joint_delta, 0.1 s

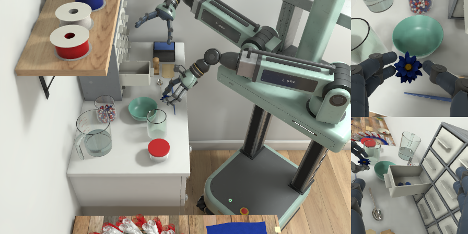R joints 85 102 13 73 -105 -16, 309 -523 241, 90 29 -32, 40 -84 37, 126, tips 0 -75 146, 12 74 147, -12 74 147. L joints -62 92 43 -33 -54 124, 430 -324 90, 68 -34 -65, -57 -81 -17, 37, tips 0 28 145, 12 -25 146, -12 -28 146. Torso joints 673. Camera 1140 398 1083, -49 -46 -74, -70 72 1

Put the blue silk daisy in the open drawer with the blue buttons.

L515552521594489314485t500498499i500500500m500503500
